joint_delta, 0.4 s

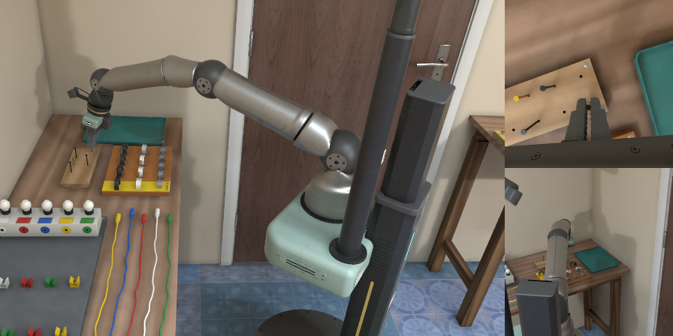R joints -8 68 -2 43 7 55 -17, 803 117 49, 24 10 -97, 37 -93 0, 5. Torso joints 458. Base. Camera -283 1067 866, 40 -75 -53, -85 -52 8

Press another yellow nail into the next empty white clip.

R500482500511499507501496 B500500500
